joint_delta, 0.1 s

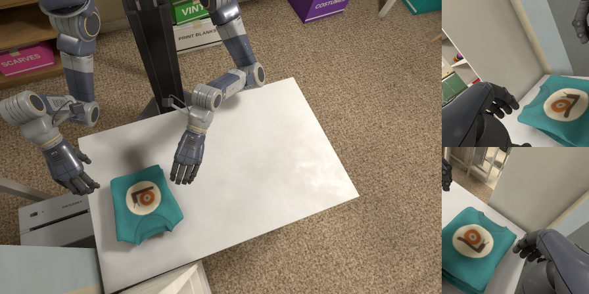R joints 39 38 -13 111 36 -109 -6, 473 -303 187, 5 13 -99, 99 10 7, 70, tips 15 5 124, 21 89 125, 4 89 125, -13 90 122, -27 88 110. L joints 18 42 -57 101 26 -62 26, 531 -62 157, 23 -34 -91, -81 46 -37, 55, tips 15 -12 125, 21 -82 125, 4 -83 125, -12 -82 122, -28 -85 109. Torso joints 547. Base. Camera 787 -48 922, -34 16 -92, 33 94 4

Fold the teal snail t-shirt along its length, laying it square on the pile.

R500500500500500500500501t500500500i500499500r500500500l499504499 L534489490472568576409498t500498499i500502500m500501500r500501500l500501500 B500500500
